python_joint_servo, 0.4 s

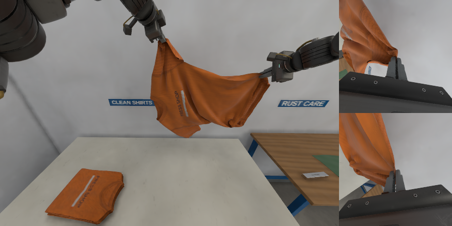R joints 115 47 -80 68 -65 -10 -163, 746 -429 725, 86 9 -50, 51 -4 86, 4. L joints 138 4 -111 49 -52 16 62, 739 54 877, 83 -30 -46, 53 18 83, 3. Torso joints 933. Base. Head 2 30. Camera 136 3 854, 87 3 -50, 3 -100 0
right.servo_j([2.006, 0.829, -1.389, 1.193, -1.134, -0.178, -2.838])
right.gripper.move(0.004)
left.servo_j([2.413, 0.067, -1.945, 0.852, -0.903, 0.277, 1.077])
left.gripper.move(0.003)
torso.move(0.933)
base.move(0.000, 0.000, 0.000)
head.move(0.035, 0.525)

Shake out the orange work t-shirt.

right.servo_j([2.005, 0.830, -1.389, 1.197, -1.132, -0.181, -2.836])
right.gripper.move(0.006)
left.servo_j([2.413, 0.069, -1.944, 0.855, -0.901, 0.275, 1.077])
base.move(0.001, 0.000, 0.001)
head.move(0.035, 0.527)
